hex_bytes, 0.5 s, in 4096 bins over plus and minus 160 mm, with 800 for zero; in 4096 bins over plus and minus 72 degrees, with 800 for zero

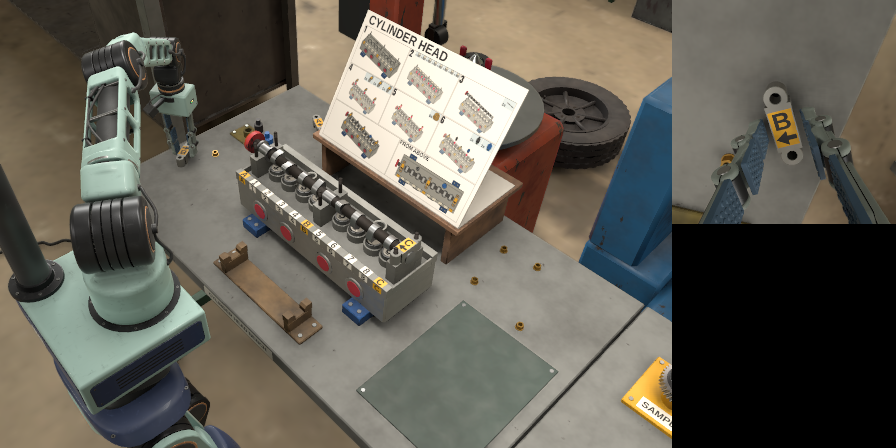R -395 1083 1358, 0 100 0, -97 0 25, 35. Base. Camera 1120, 0 71 70, 100 0 0

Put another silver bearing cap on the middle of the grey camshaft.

800800800800800800FFF800800800
